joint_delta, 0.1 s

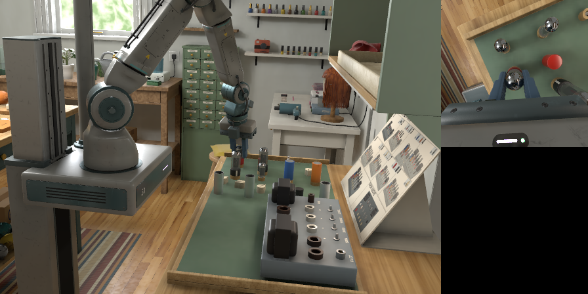R joints -28 31 19 125 -6 12 -27, 367 338 56, 7 26 -96, 97 -25 0, 27. Torso joints 568. Base. Camera 545 -1118 496, -16 95 -28, 98 17 4

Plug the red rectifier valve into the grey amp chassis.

R484470486505517515532473 B500500500
